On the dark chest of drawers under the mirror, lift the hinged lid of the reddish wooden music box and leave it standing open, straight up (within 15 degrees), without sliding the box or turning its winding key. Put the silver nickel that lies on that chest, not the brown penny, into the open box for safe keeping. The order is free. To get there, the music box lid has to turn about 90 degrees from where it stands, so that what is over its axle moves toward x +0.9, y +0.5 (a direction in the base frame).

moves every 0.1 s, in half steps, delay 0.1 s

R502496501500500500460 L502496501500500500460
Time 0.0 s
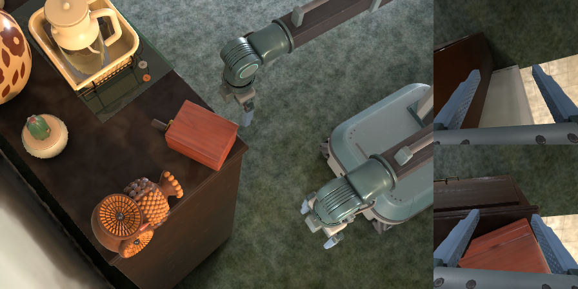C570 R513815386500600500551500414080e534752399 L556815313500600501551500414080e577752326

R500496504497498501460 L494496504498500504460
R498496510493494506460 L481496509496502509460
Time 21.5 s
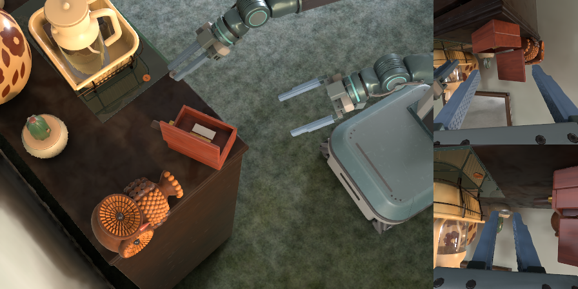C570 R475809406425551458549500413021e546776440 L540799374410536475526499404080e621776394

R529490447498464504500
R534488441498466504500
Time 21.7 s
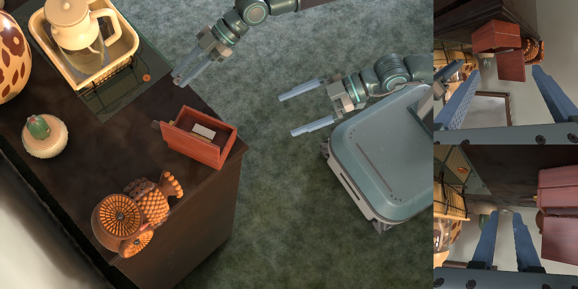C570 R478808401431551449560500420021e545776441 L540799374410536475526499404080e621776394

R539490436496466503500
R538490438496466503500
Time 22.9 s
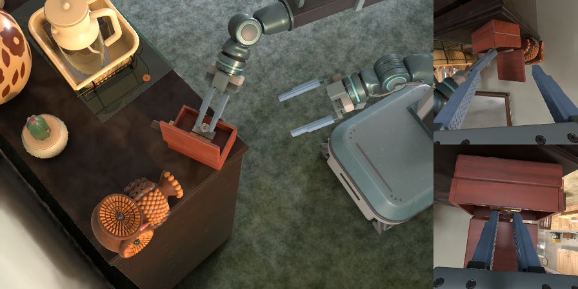C570 R493813373463558428589501454021e540776428 L540799374410536475526499404080e621776394

hold
R502500501501500498500
R503504499504498497500
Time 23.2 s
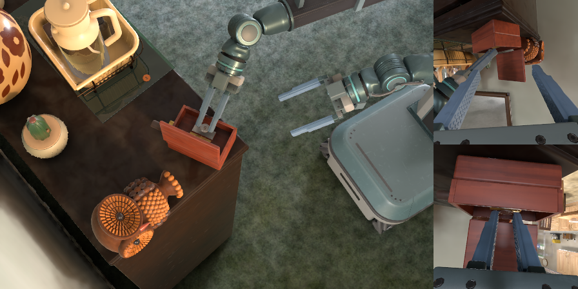C570 R493813373463558428589501454021e540776428 L540799374410536475526499404080e621776394

R501506498504498497500
R501506498504498497500
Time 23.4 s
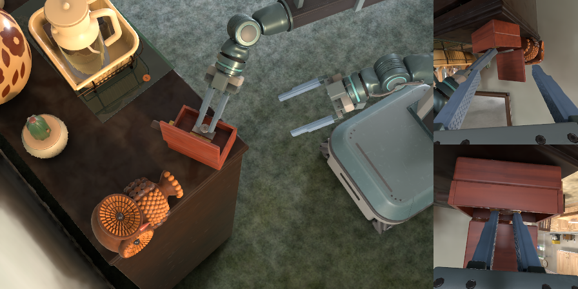C570 R493814373463559428589500455021e539776427 L540799374410536475526499404080e621776394

R501506498505500498500
R502504501
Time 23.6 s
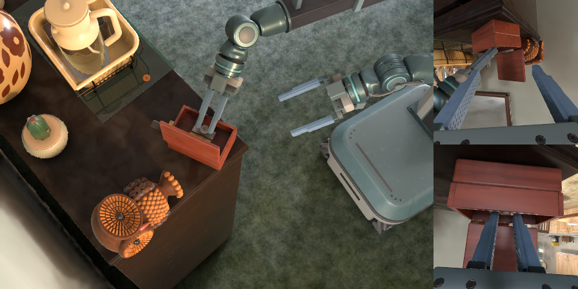C570 R493815373465561429590500456021e538776427 L540799374410536475526499404080e621776394

R502502501503500499500
R502502501504500497500
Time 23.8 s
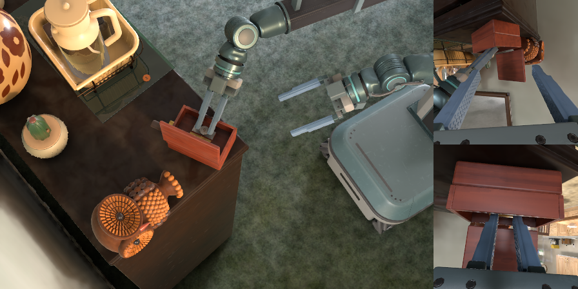C570 R493816373465562430589500455021e538776426 L540799374410536475526499404080e621776394

R503504499
R503502499503500499500
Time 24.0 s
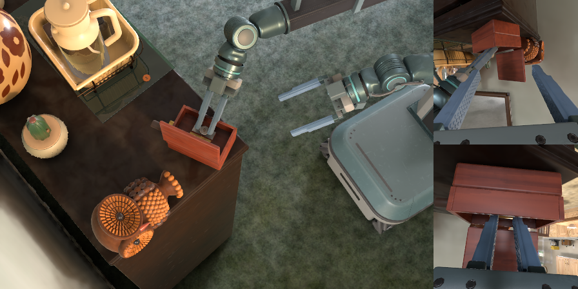C570 R493816373466563431590500455021e538776426 L540799374410536475526499404080e621776394

R502502501503500499500
R502502501503500499500
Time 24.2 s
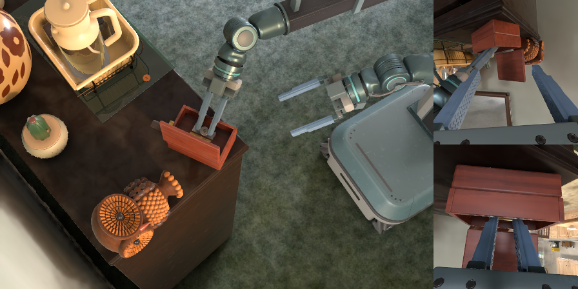C570 R493817373466564431589500455021e537776425 L540799374410536475526499404080e621776394

R503502499503500499500
R502496501500500500500
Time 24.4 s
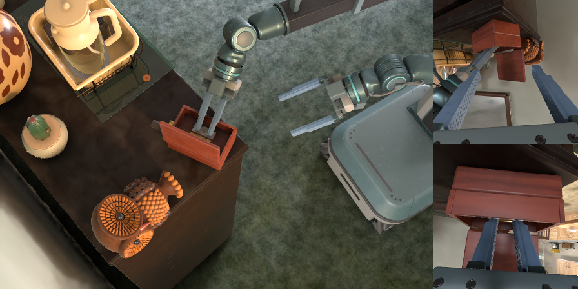C570 R493818373466565432589500455021e537776425 L540799374410536475526499404080e621776394

hold
hold
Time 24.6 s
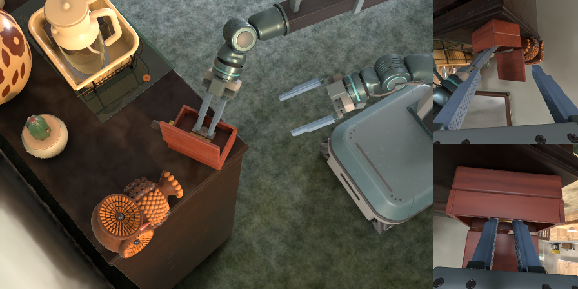C570 R493818373466565432589500455021e537776425 L540799374410536475526499404080e621776394

R504498500
hold
hold
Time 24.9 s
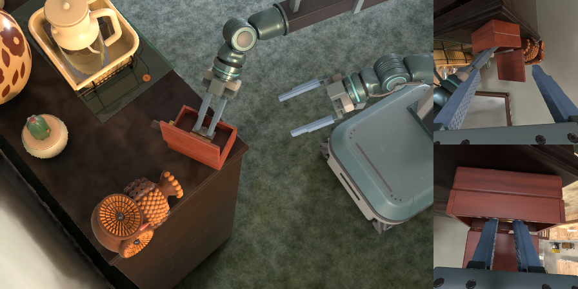C570 R493818373466565432589500455021e537776425 L540799374410536475526499404080e621776394

R504498500500500500509
hold
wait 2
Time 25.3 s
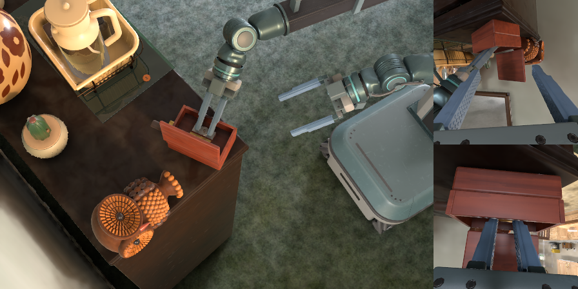C570 R493818373466565432589500455021e537776425 L540799374410536475526499404080e621776394

hold
hold
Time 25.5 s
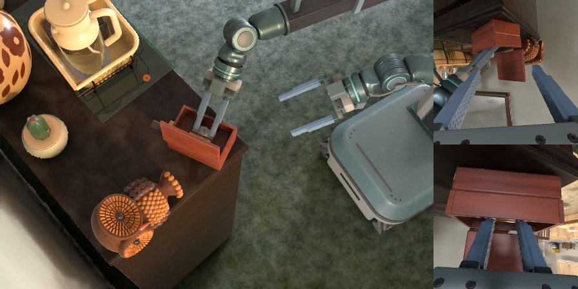C570 R493818373466565432589500455030e537776425 L540799374410536475526499404080e621776394

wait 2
R503490504496498503500
R506480507491498505500
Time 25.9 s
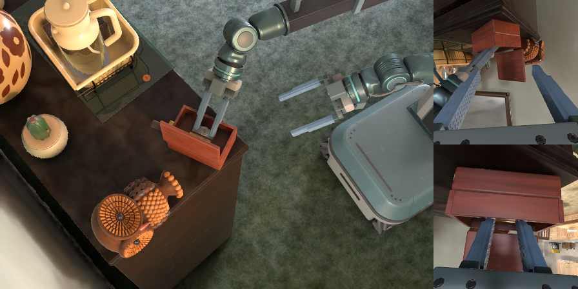C570 R493817373466565432590500455030e537776425 L540799374410536475526499404080e621776394

R508470515486500507500
R511462523482500509540
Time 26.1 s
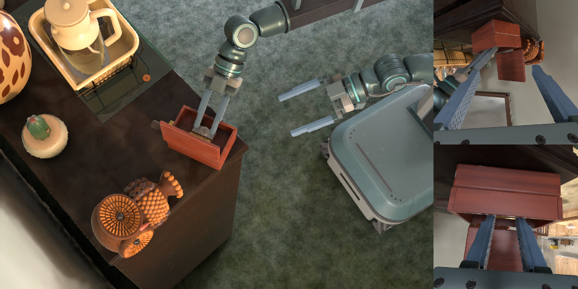C570 R494815374465562429590500456030e538776427 L540800374410536475526499404080e621776394

R516454536480500510540
R516450551479500512540
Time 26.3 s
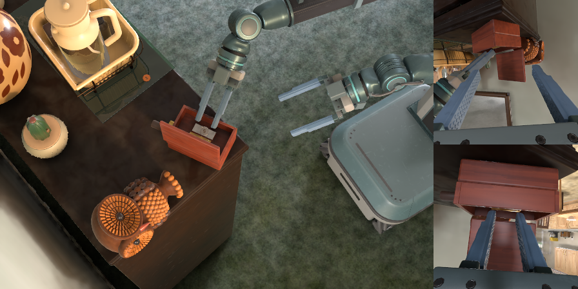C570 R495811377463555425590500456030e540776431 L540799374410536475526499404080e621776394

R508452572480500510540
R501458587483500508540
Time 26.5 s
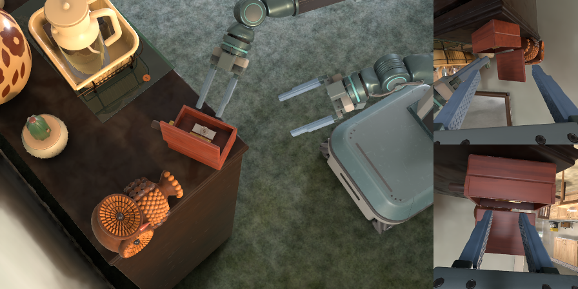C570 R496806383461547421590500456047e544776438 L540799374410536475526499404080e621776394

R493470591489500506500
R489480590494500504500
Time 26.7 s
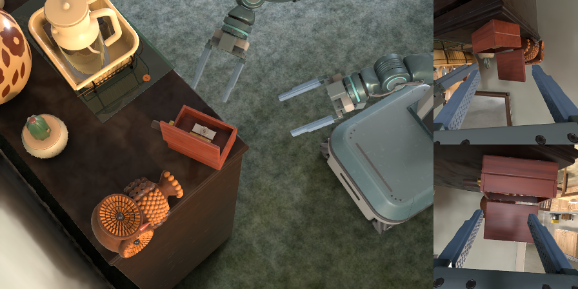C570 R496803390460543419590500456069e545776448 L540799374410536475526499404080e621776394

R489486570496500503500
R491490547497500501500
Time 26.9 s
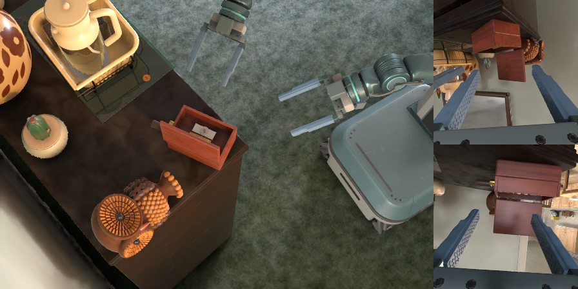C570 R494801402459539418590500456080e544776457 L540799374410536475526499404080e621776394

R496494522
R501496507
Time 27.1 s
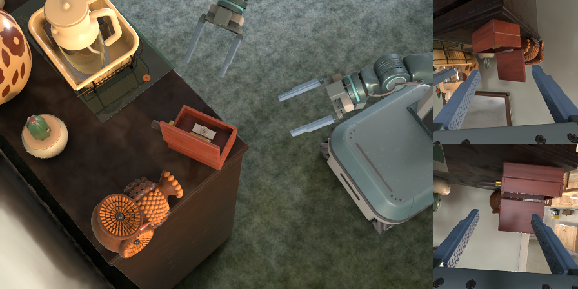C570 R493801407459538417590500456080e543776462 L540799374410536475526499404080e621776394

hold
hold
